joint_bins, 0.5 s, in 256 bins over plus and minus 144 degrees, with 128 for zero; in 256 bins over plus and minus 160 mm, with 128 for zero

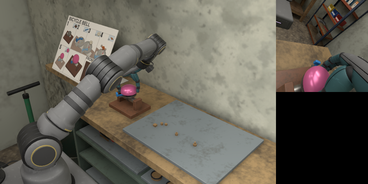R joints 13 50 41 57 5 94 -108, 500 141 90, 0 0 -100, -60 80 0, 60, tips 12 4 105, 17 76 106, 3 77 105. Torso joints 478. Base. Camera -153 -652 634, 58 66 -48, 74 -68 -3

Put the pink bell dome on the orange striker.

139 106 126 160 143 92 155 140 128 136 126 127 123 127 128 124 128 128 128 128 128
